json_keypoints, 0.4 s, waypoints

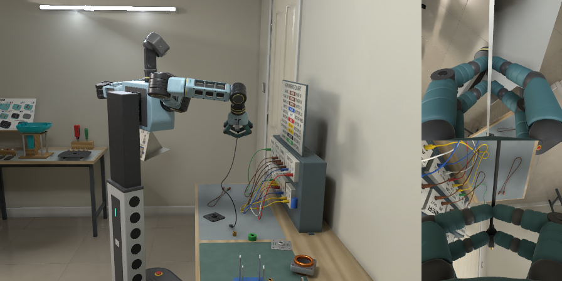R 184 -522 402, 35 38 -85, -74 68 0, 0, tips 19 -6 109, 19 8 109, -19 10 108, -19 -10 108. L 246 518 360, -25 0 -97, 97 0 -25, 0, tips 19 4 129, 19 -8 129, -19 -9 130, -19 3 129. Base. Camera -858 -1709 713, 59 78 -21, 80 -60 1
{"right": {"points": [141.1, -567.7, 504.0, 191.0, -528.4, 401.7, 176.3, -514.8, 401.7], "thumb": [18.6, -5.7, 109.2], "index": [18.6, 7.9, 108.9], "middle": [-18.6, 9.8, 108.3], "ring": [-18.6, -10.4, 108.4]}, "left": {"points": [276.4, 518.2, 476.4, 255.9, 518.0, 357.8, 236.6, 518.1, 362.8], "thumb": [18.5, 4.0, 129.0], "index": [18.6, -8.5, 129.1], "middle": [-18.6, -9.4, 129.6], "ring": [-18.6, 2.8, 129.5]}, "base": [0.0, 0.0, 0.000]}

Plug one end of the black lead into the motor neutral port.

{"right": {"points": [213.0, -496.0, 551.1, 274.6, -476.9, 449.4, 265.8, -458.9, 449.5], "thumb": [18.6, -1.7, 106.2], "index": [18.6, 1.4, 104.9], "middle": [-18.6, 5.3, 105.3], "ring": [-18.6, -6.0, 105.4]}, "left": {"points": [276.1, 518.4, 477.3, 255.5, 518.4, 358.6, 236.2, 518.5, 363.7], "thumb": [18.6, -14.9, 118.1], "index": [18.6, 25.4, 102.1], "middle": [-18.6, 28.6, 98.6], "ring": [-18.6, -30.2, 103.5]}, "base": [-0.1, -0.1, 0.000]}
